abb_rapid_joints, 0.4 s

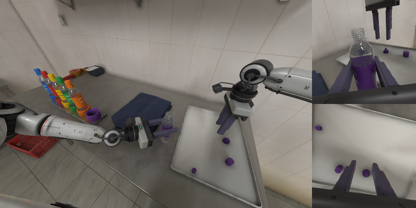R joints 99 38 -98 90 -82 88 -34, 506 -193 122, 0 0 -100, 100 -9 0, 43. L joints 74 55 -112 120 -65 -23 -47, 473 22 112, 57 -81 -17, -82 -57 0, 51. Torso joints 346. Base. Head 14 40. Camera 152 20 505, 74 18 -64, 24 -97 0
T_ROB_R: MoveAbsJ [99.4,37.9,-98.1,90.0,-82.5,87.5,-33.6], vmax, fine, tool0;
T_ROB_R: g_MoveTo 43.4;
T_ROB_L: MoveAbsJ [73.9,54.7,-112.4,120.1,-65.3,-23.2,-47.3], vmax, fine, tool0;
T_ROB_L: g_MoveTo 50.9;
Set_torso [346.1];
Set_base [0.0,0.0,0.0];
Set_head [13.7,40.1];

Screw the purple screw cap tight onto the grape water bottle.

T_ROB_R: MoveAbsJ [92.9,44.6,-100.0,87.0,-87.5,82.2,-60.3], vmax, fine, tool0;
T_ROB_L: MoveAbsJ [73.7,54.7,-112.3,120.0,-65.6,-23.3,-47.1], vmax, fine, tool0;
T_ROB_L: g_MoveTo 48.6;
Set_base [-0.1,0.0,0.0];
Set_head [13.9,40.1];
